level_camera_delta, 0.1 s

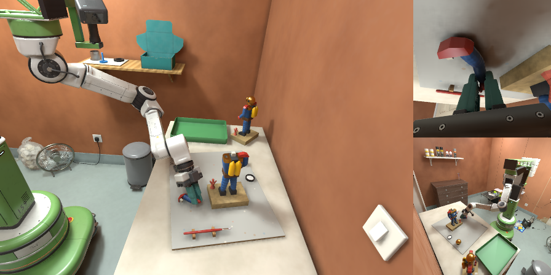R 2 656 588, 36 82 -45, 69 8 72, 15. Base. Camera 699, 3 53 85, 100 -6 0

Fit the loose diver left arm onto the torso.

R500485500498497502485
